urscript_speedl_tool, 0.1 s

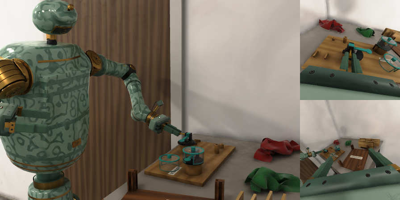R -280 225 830, 95 20 23, 23 4 -97, 110. L 114 450 1422, 81 34 -47, -50 0 -86, 10. Base. Camera 544, 0 20 98, 100 2 0

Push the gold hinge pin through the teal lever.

speedl(in_tool([0.000, 0.000, 0.000, 0.00, 0.00, 0.00]), a=5) # right
rq_move(0) # right
speedl(in_tool([0.013, 0.001, 0.046, 0.00, 0.00, 0.00]), a=5) # left
rq_move(255) # left
set_base([0.000, 0.000, 0.00])
